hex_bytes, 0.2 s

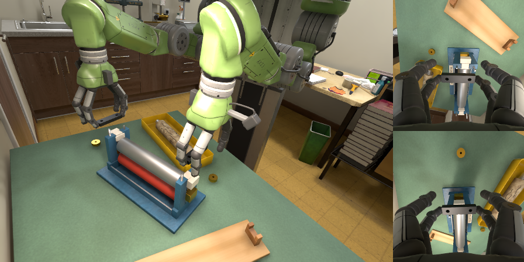R -226 311 516, 4 100 -3, 58 0 82, 84, tips 18 -50 147, 18 50 147, -18 42 149, -18 -41 148. L 44 287 353, -4 100 4, -57 1 -82, 84, tips 18 50 146, 18 -50 147, -18 -42 149, -18 41 149. Base. Camera 1336, 6 54 84, 99 -11 0

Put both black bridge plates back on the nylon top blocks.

7008037EA8087E37E654B8008008008008008008008008008008008007FB8B688A800800800551800800800800800800800800800800800800800800800
